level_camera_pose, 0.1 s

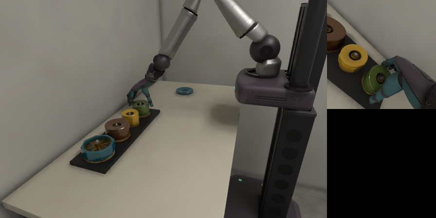R -133 418 965, -1 100 1, -98 -1 21, 96, tips 15 -9 124, 21 103 125, 4 103 125, -12 103 121, -27 100 105. Base. Camera 490, -2 42 91, 100 5 0
R467605491499600501402499521096t500500500i500500500m500500500r500500500l500500500 B500500500

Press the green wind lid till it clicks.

R467602491499600501402499521096l500502498
